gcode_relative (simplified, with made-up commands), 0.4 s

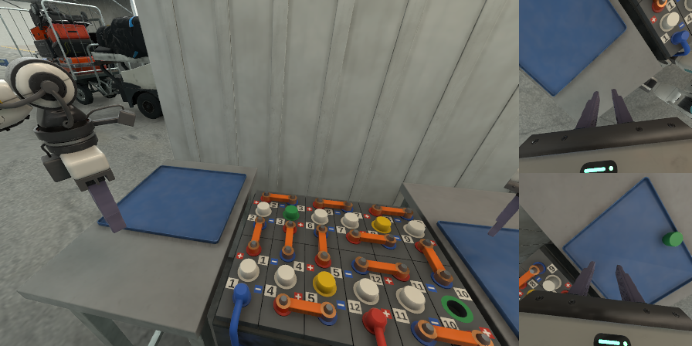R 397 -622 79, 2 -4 -100, -89 -45 0, 50. L 500 242 151, 0 0 -100, -77 -64 0, 30. Base. Camera 158 -12 463, 83 -11 -54, -13 -99 0

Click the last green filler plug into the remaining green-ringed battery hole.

T1 G91 G1 X-48.5 Y-71.5 Z0.5 A-1.4 B-0.8 C0.1 S50.4
